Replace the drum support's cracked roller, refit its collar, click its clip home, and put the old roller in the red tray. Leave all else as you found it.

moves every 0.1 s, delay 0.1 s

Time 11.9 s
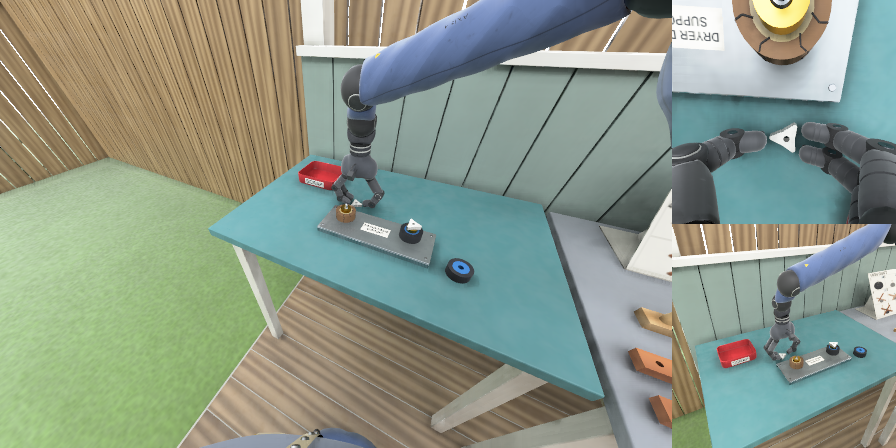C540 R519607406500600500412500547040t500468658i515530660m485530660e593479334

R498459497t500501500e497479487
R495456491e498478485
R492460484e499480485
R488470473e502483486
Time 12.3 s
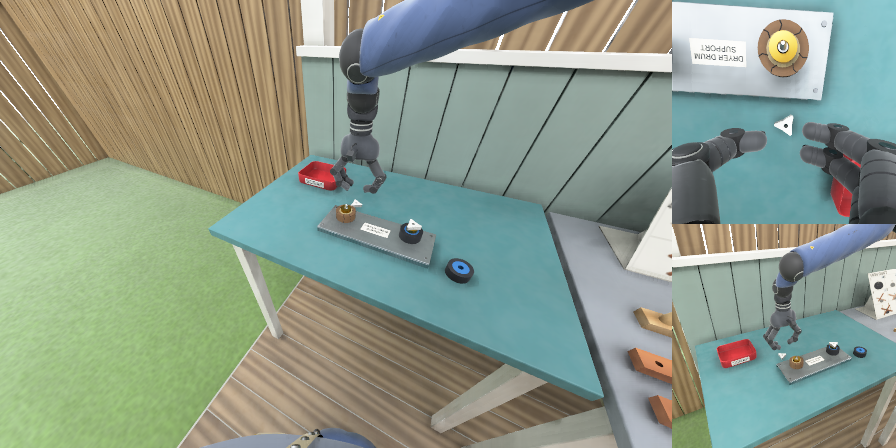C540 R518591403500600501412500547039t500469659i515530660m485531661e593471329

R484481464e504488488
R482491459e505492492
R482498459e505496495
R485506468e504501500
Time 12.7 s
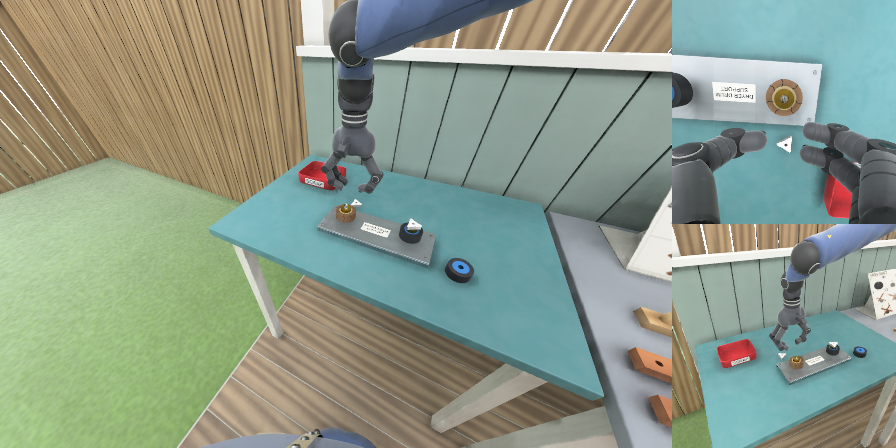C540 R512584388500600501412500547039t500469659i515530660m485531661e594464323

R490513478e503507505
R495519489e502512509
R497521496e502514510
R499518499e502512509
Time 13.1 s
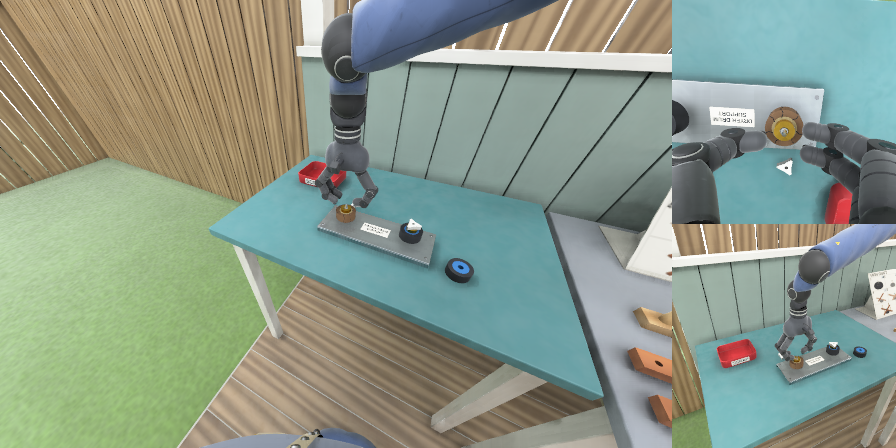C540 R508590381500600500412500547039t500469659i515530660m485531661e595465324

R499511499e502508507
R499504499e502505504
R499501499e501503502
Re501502501
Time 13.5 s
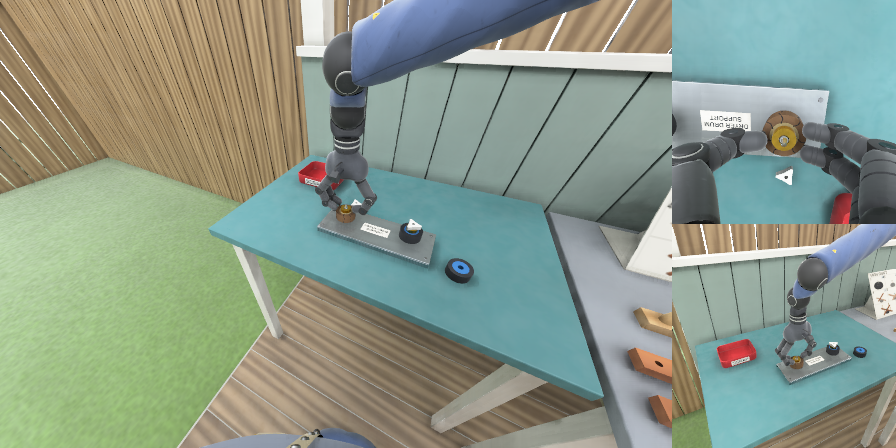C540 R508595381500600500412500547039t500469659i515530660m485531661e595468326

hold
Rt500504500i500495500m500495500
Rt500505500
Ri500495500m500494500
Rt500503500i500495500m500494500
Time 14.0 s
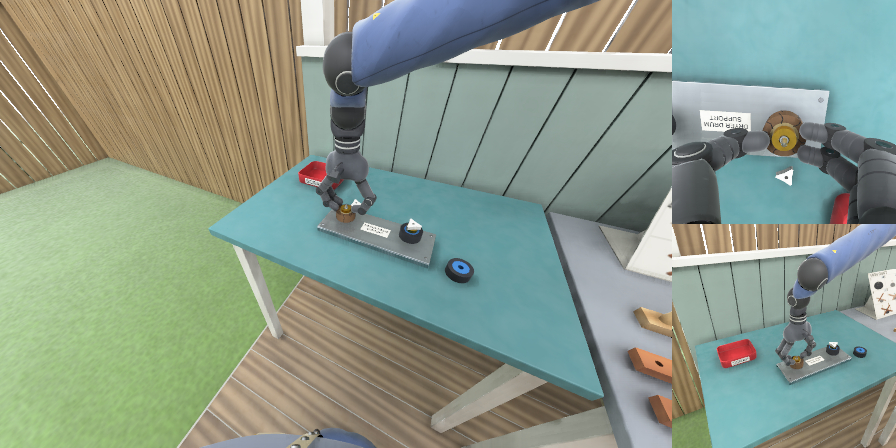C540 R508595381500600500412500547032t500472659i515527660m485527660e595469326

Rt500502500i500495500m500494500
Rt500502500i500495500m500494500
Rt500503500i500495500m500494500
Rt500504500i500495500m500494500
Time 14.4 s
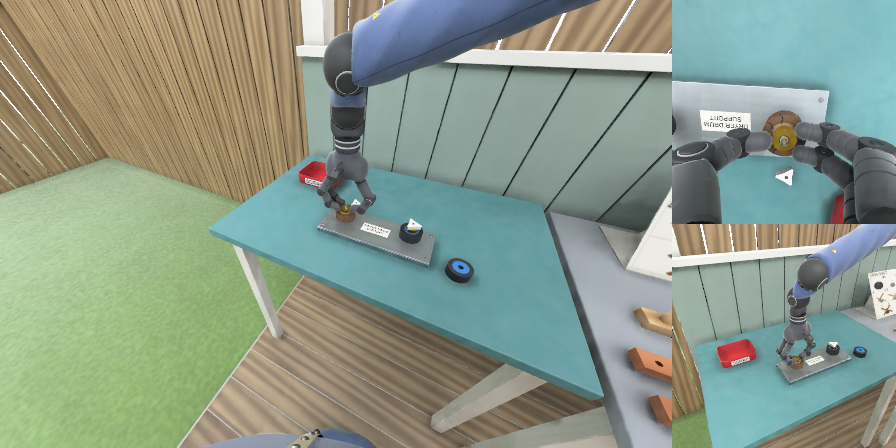C540 R508595381500600500412500547023t500475659i515521660m485520660e596469326

Rt500499500i500495500m500498500
Ri500495500m500500499
Rt500502499i500499499m500498498
Rt500505498i500499498m500496498
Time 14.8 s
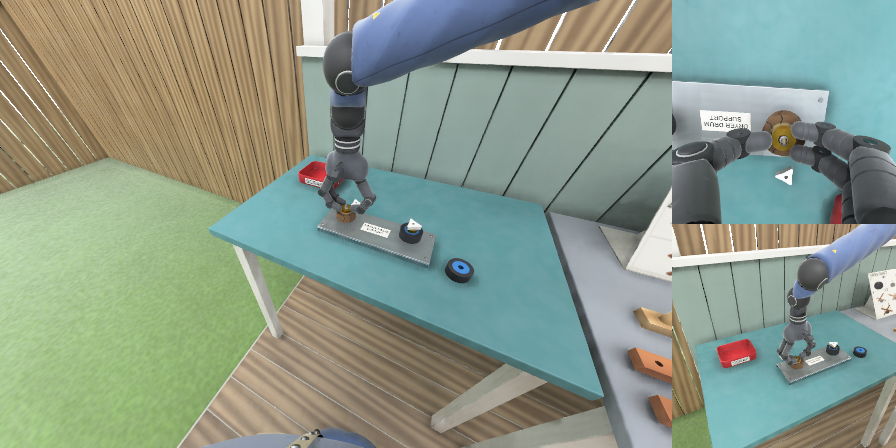C540 R508595381500600500412500547021t500474659i515517661m485518661e596468326

Rt500506498i500498498
Rt500504498
Rt500504498m500495498
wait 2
R499492499
R499484499
R500478500t500504499i500496499
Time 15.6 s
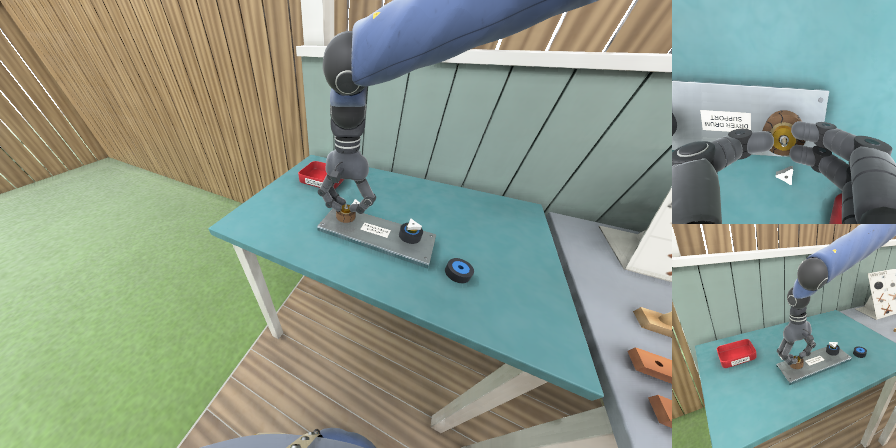C540 R508594381500600500412500547019t500477658i515518660m485518660e595468326

R503476502i500496498e502490491
R513481507e507492490
R525488513t500505498m500495498e514497492
R537494520e520501493
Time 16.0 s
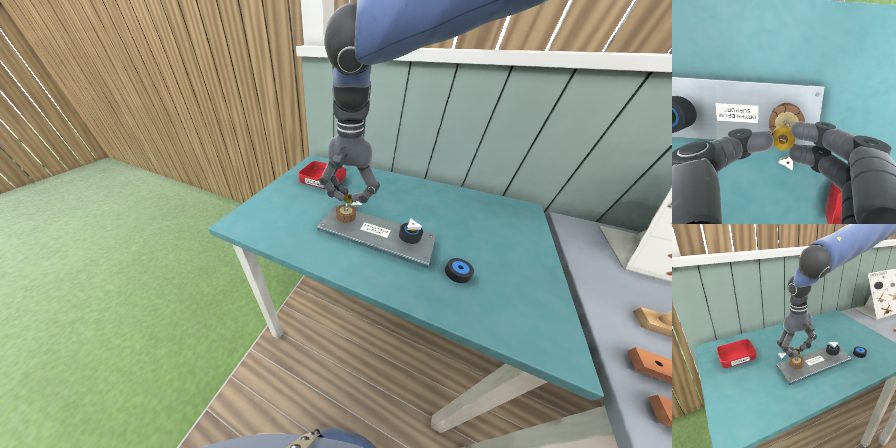C540 R511585382500600500412500547019t500476659i515517660m485517660e597464321

R545499524e522504494
R545507523e521508497
R540517521m500495497e519513502
R528531515e514520510
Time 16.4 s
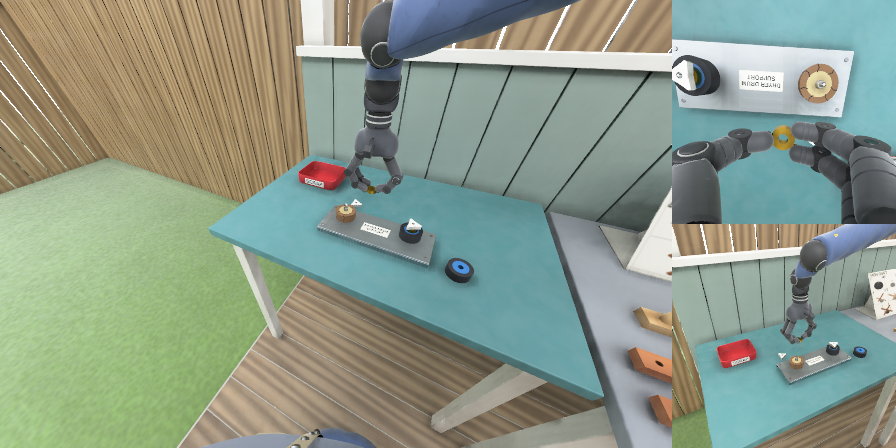C540 R529585391499600500412500547019t500476659i515517660m485517660e606465318

R516542509e510524515
R506543503t500506497e506524516
R501535500e504521514
R499523498e502515510
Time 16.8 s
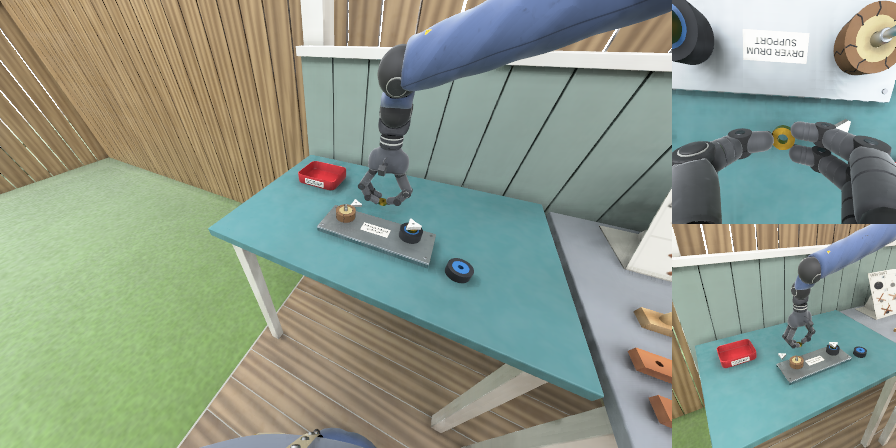C540 R538602396500600499412500547019t500476659i515517660m485517660e610474323

R499513498e502509506
R499505499
hold
hold
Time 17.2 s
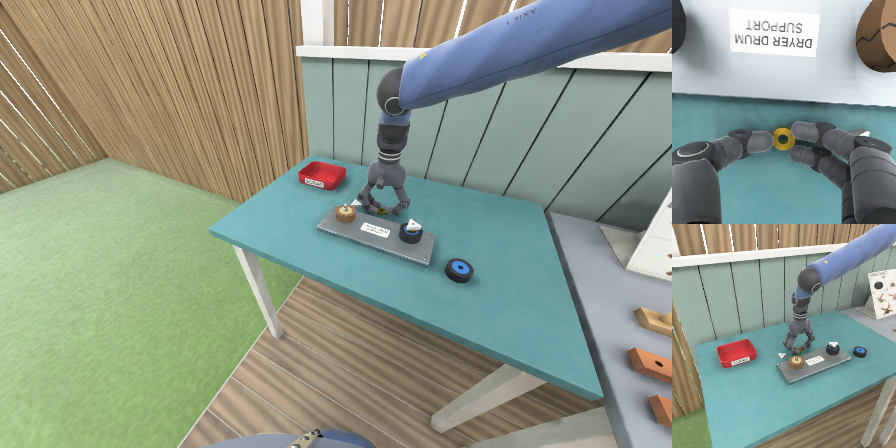C540 R538609396500600500412500547019t500476659i515517660m485518660e611478326

Rt500503499i500498499m500497499
R499499499t500500501i500499500m500499500
R499498499t500498500i500502500m500502500
R499497499t500497500i500503500m500503500
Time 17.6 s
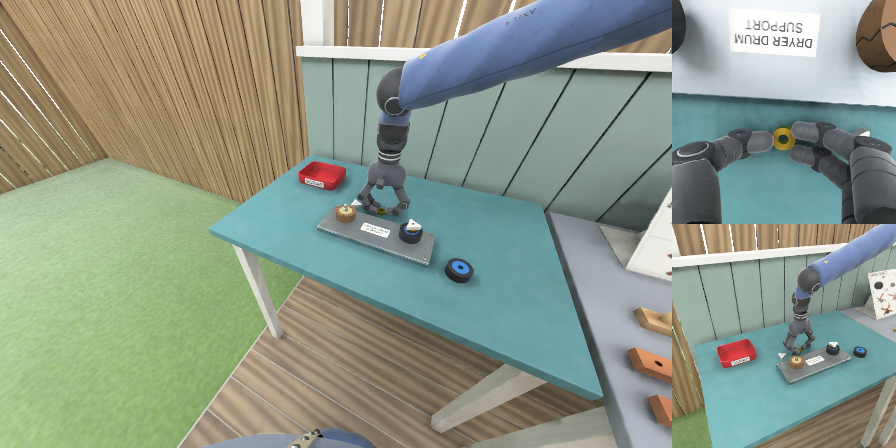C540 R538609396500600500412500547019t500476659i515518660m485518661e611478326

Rt500495500i500505500m500505500
R499497499t500490501i500512500m500512500
R499496500t500487504i500519506m500519506
R498494500t500484514i500520516m500520516
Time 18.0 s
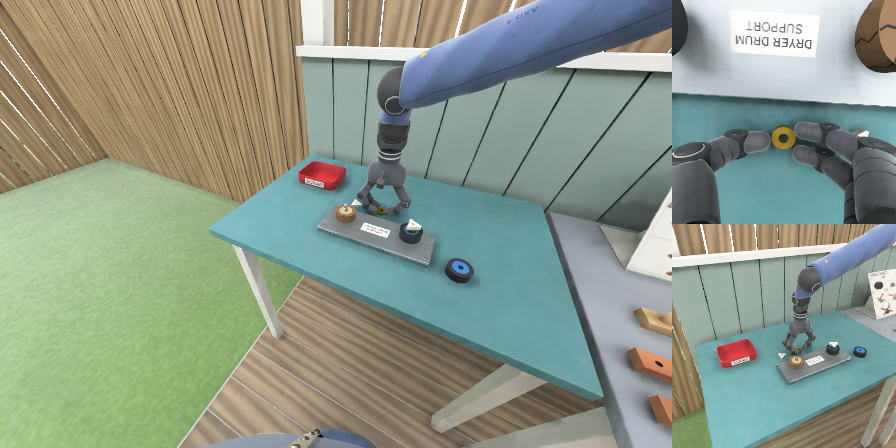C540 R538608396500600500412500547029t500471659i515523660m485523661e611477326

R498487499t500483516i500516514m500516514
R499478499t500489512i500508509
R499464499i500508505m500508505e498483488
R497453499i500505503m500505503e495477484
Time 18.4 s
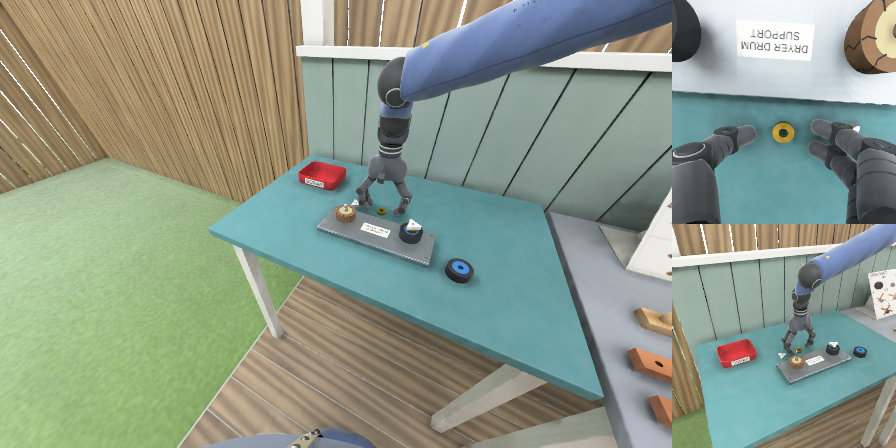C540 R538603396500600500412500547071t500451675i515544675m485544675e611475324

R490451495e492476485
R481459489t500499499e488480489
R467474483t500499500e484487496
R457486477e481493503
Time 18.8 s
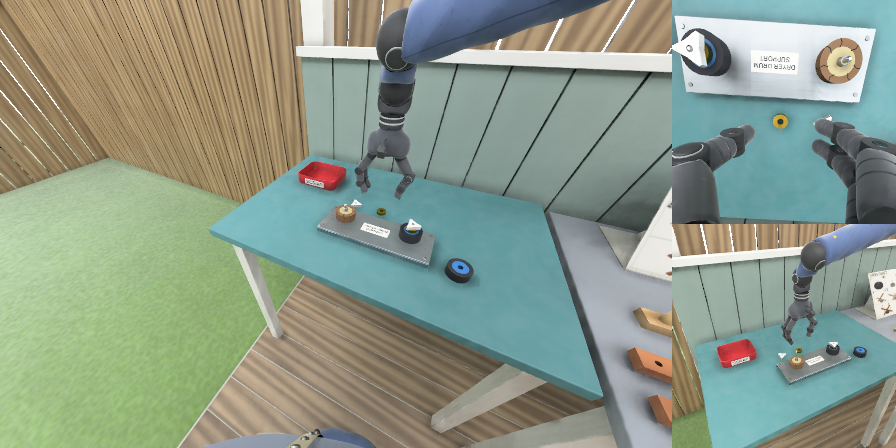C540 R534584394500600501412500547077t500450676i515550678m485550678e608465317

R453494475e479497507
R455499475e480499508
R464508479e485505510
R475517485e490510513
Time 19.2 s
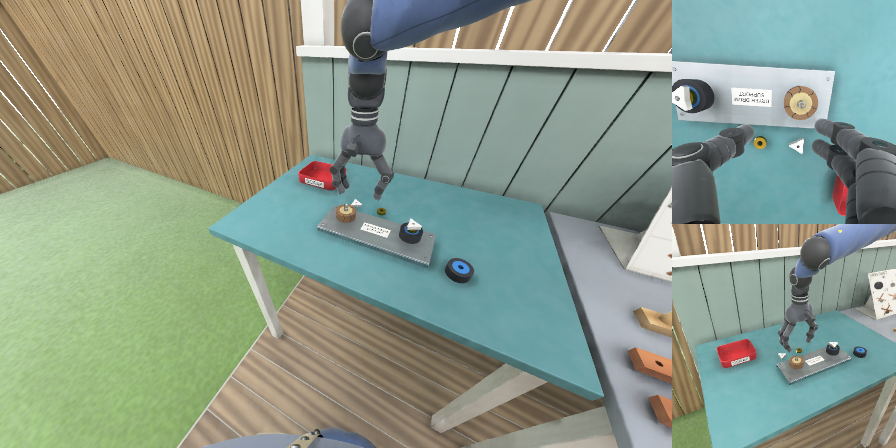C540 R516581384501600500412500547078t500449676i515550678m485550678e599462319

R487526492e497515515
R494529497e501517515
R498523499e503515511
R499515499e503511508
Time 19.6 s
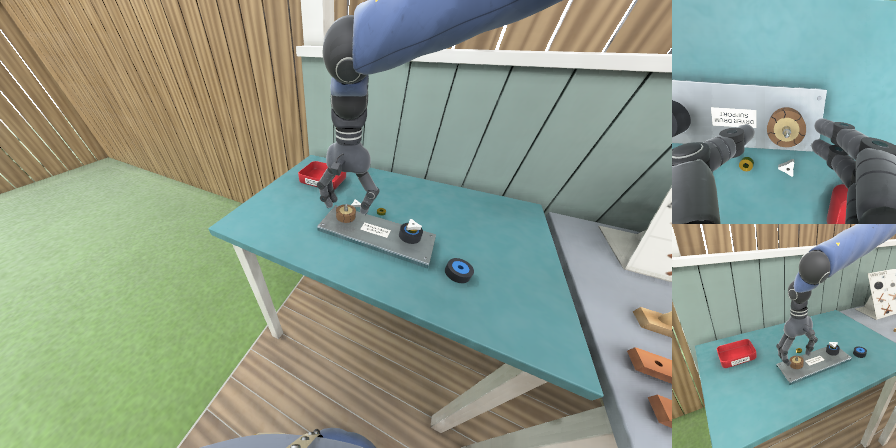C540 R509591380501600500412500547078t500449676i515550678m485550678e596466324

R500506499e503506504
Re502503502
hold
hold
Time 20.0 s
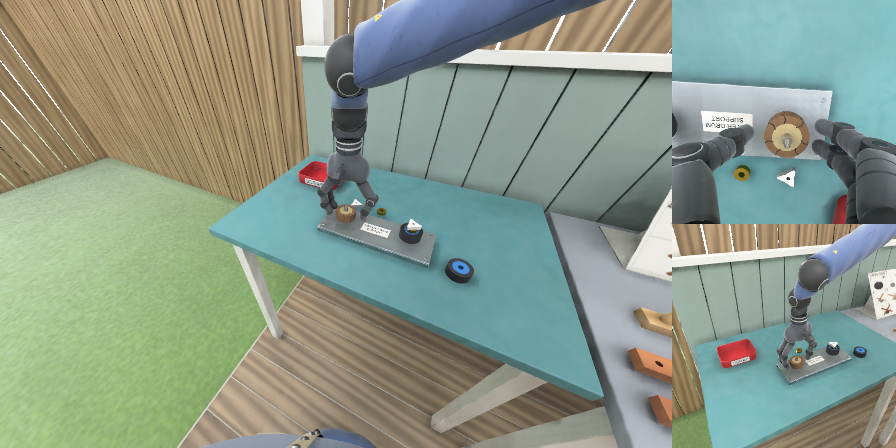C540 R509595380500600500412500547078t500449676i515550678m485550678e596469326

Rt500512500i500491500m500490500
hold
Rt500512500i500491500m500490500
Rt500511500i500491500m500491500
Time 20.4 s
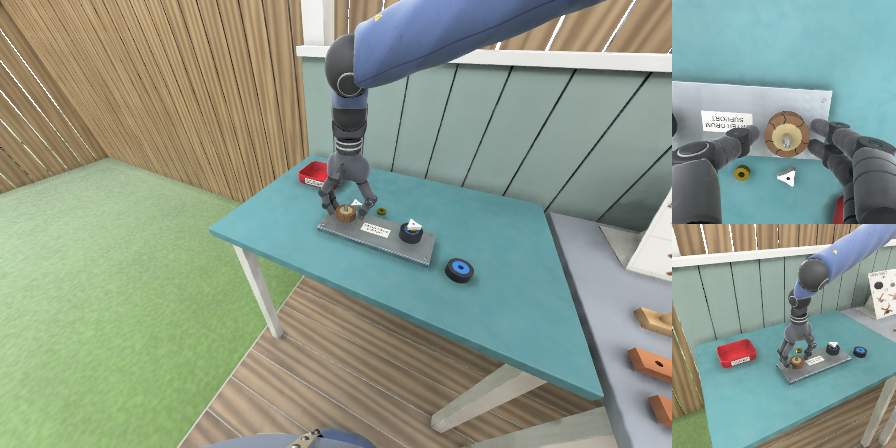C540 R509595380500600500412500547061t500459676i515543678m485542678e596469326

Ri500492500m500491500
Rt500505500i500492500m500491500
Rt500507500i500491500m500490499
Rt500511499i500490499m500488498
R499500499t500514498i500489498
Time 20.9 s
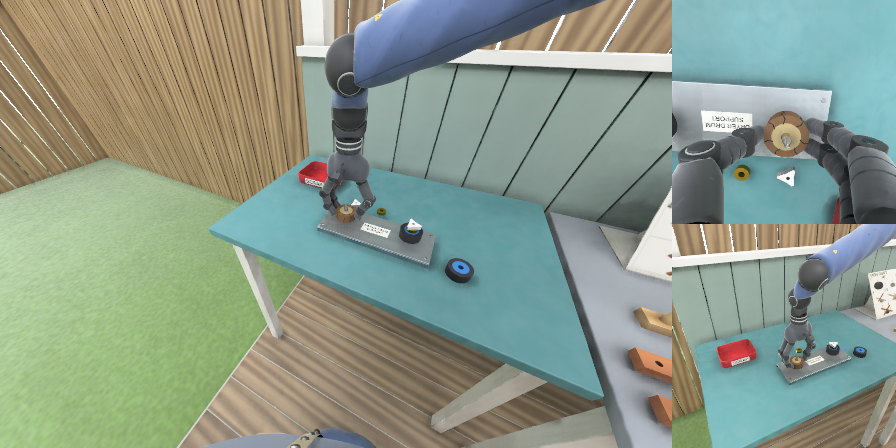C540 R509595380500600500412500547050t500464678i515536679m485536679e596469326

Rt500516496i500488498
Rt500516496
hold
R499499499
R499492499
R499484500
R499476499
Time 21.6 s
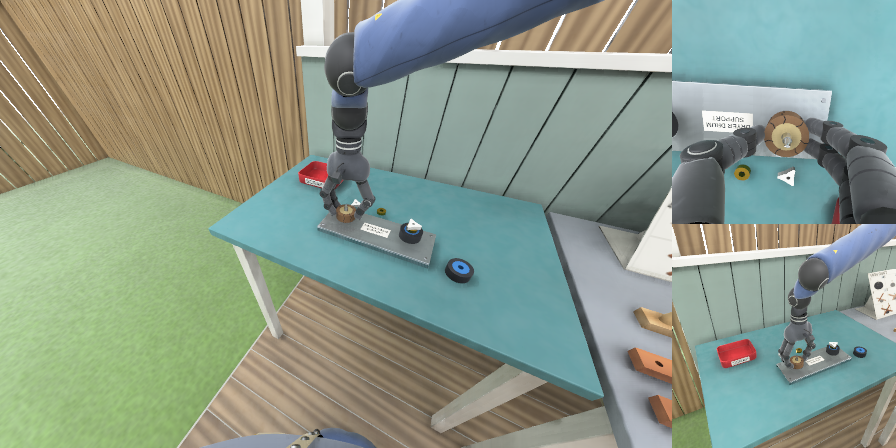C540 R509594380500600500412500547049t500465678i515537679m485537679e596468325

R498472500e499487490
R497470503e496486489
R496470509e492487492
R492478521e484494500
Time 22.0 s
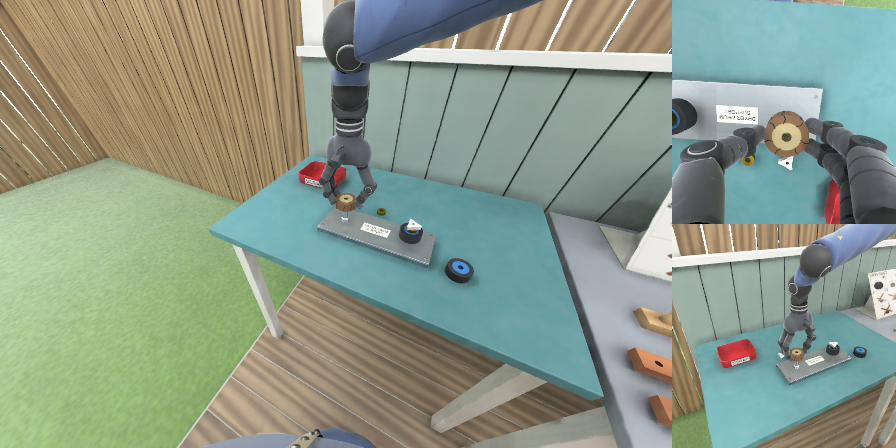C540 R509583381500600500412500547049t500465678i515537679m485537679e596463321

R488488533e476501509
R485496543e468507515
R484498549e464509518
R483499550501499500500e461512519
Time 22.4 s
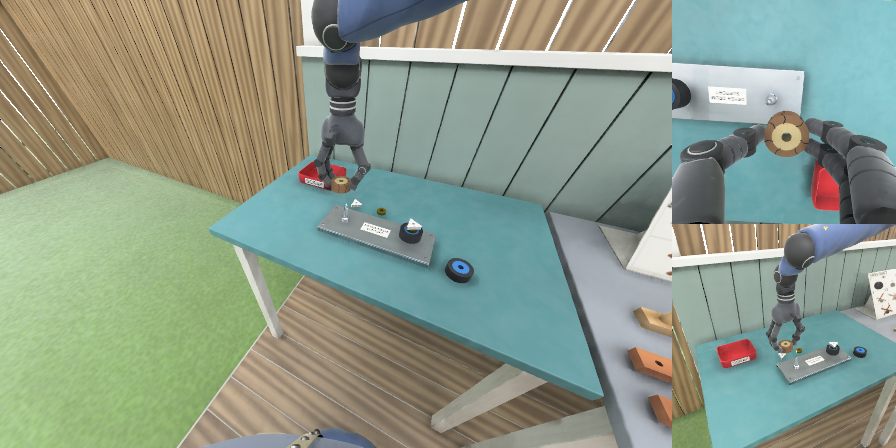C540 R506577392500600500412500547049t500465678i515537679m485537679e586462324

R483499549e459513518
R483499549e457516518
R483499550e454518518
R483500551e450521517
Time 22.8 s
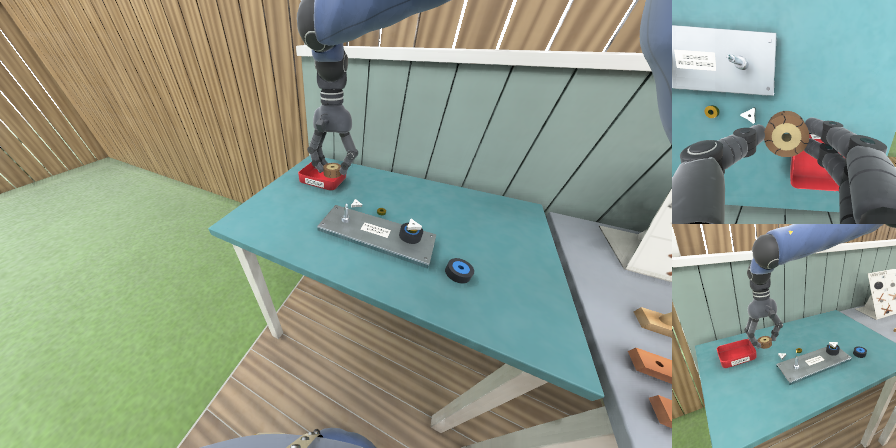C540 R499577416500600499411500546049t500465678i515537679m485537679e568467331

R483500550501499500500
R483502549
R484506546
R487515536
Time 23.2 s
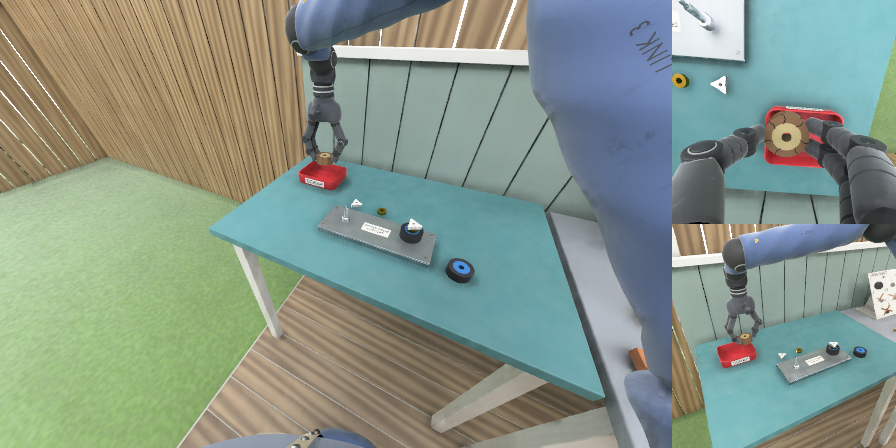C540 R493578438499600498411500545049t500465678i515537679m485537679e546476338

R491524524
R496524513
R499519505
R500509500
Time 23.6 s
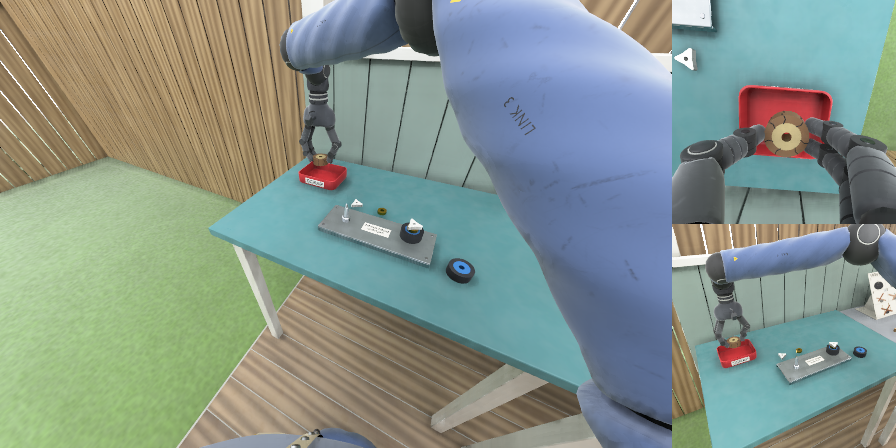C540 R489586449500600499411500545049t500465678i515537679m485537679e533489343

hold
R500499498
R500499498501500500500
hold
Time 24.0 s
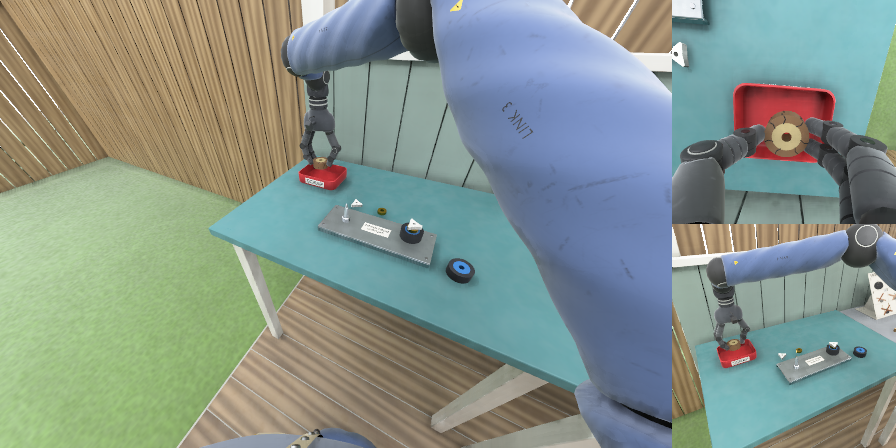C540 R489589450500600499411500545049t500465678i515537679m485537679e534490344

hold
hold
hold
R501499499
R502499499
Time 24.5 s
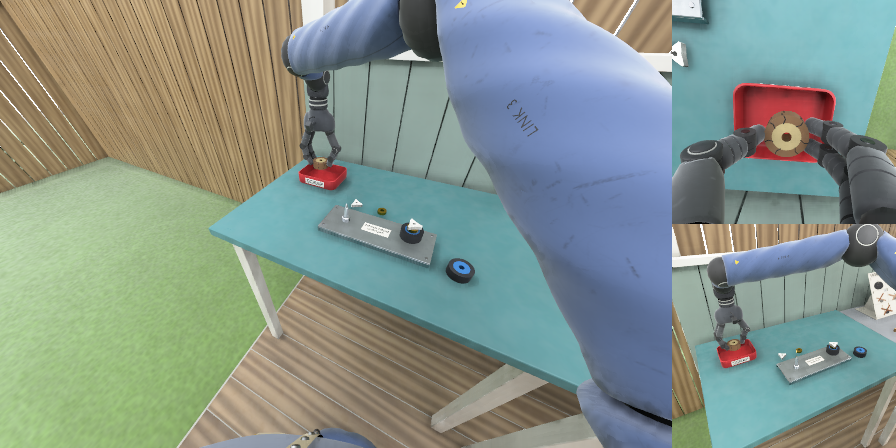C540 R489589450500600500411500545049t500465678i515537679m485537679e535490344

hold
hold
hold
R502507499
R504517500e504517509
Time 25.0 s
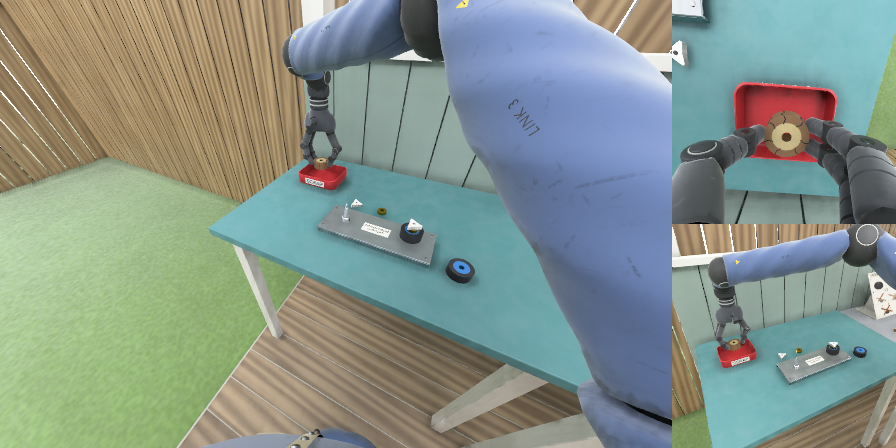C540 R490589450500600500411500545049t500465678i515537679m485537679e536490344

R503525500e505522512
R500526499
R499520498
R500512498
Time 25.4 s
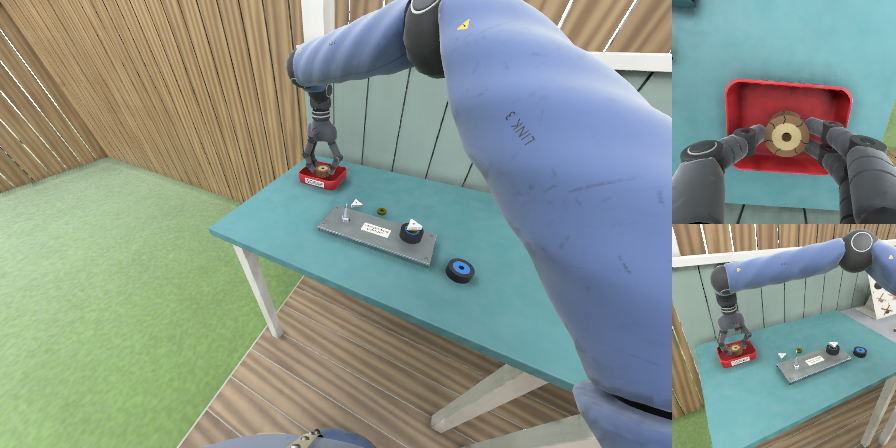C540 R491599450500600500411500545049t500465678i515537679m485537679e539496347

R500504498
R500500499
hold
hold
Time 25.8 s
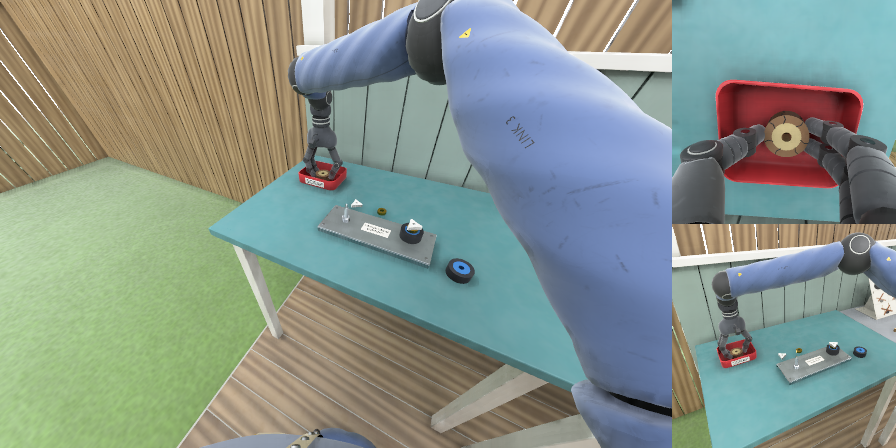C540 R491603450500600500411500545049t500465678i515537679m485537679e540498348

Rt500489500i500509500m500509500
Ri500510500m500510500
Rt500488500i500511501m500511501
Rt500490499i500508500m500508500
